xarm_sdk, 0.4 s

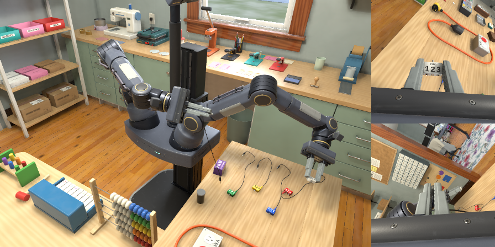R 290 392 405, -30 95 -6, 52 11 -85, 4. L 62 720 154, 87 16 -46, 35 -87 35, 29. Camera 899 762 836, -67 -50 -56, -61 79 2
right.set_servo_cartesian([289.6, 391.8, 405.1, -93.9, -31.7, 19.5])
right.set_gripper_position(33)
left.set_servo_cartesian([61.8, 719.6, 154.0, 142.9, -54.5, 53.5])
left.set_gripper_position(225)

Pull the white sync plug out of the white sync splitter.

right.set_servo_cartesian([302.3, 363.2, 411.2, -100.8, -40.8, 28.8])
right.set_gripper_position(0)
left.set_servo_cartesian([22.4, 743.6, 81.2, 171.3, -56.0, 23.6])
left.set_gripper_position(0)
